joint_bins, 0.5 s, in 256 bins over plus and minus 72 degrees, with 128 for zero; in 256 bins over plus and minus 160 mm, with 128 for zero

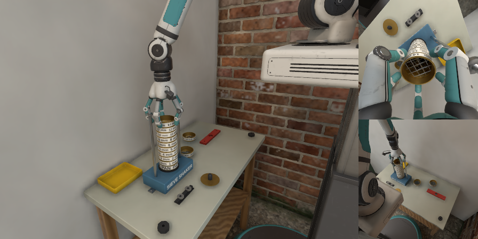R joints -27 42 111 0 28 28, 494 226 264, 0 0 -100, 100 -1 0, 87, tips 0 -51 146, 49 -16 147, 30 42 146, -30 42 146, -49 -16 146. Torso joints 890. Base. Camera 20 763 543, 56 -74 -37, -81 -59 -4

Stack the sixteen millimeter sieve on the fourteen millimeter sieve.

128 116 135 128 133 131 145 128 127 128 129 127 128 128 128 128 128 128 128 127 128 128 128 128 128 128
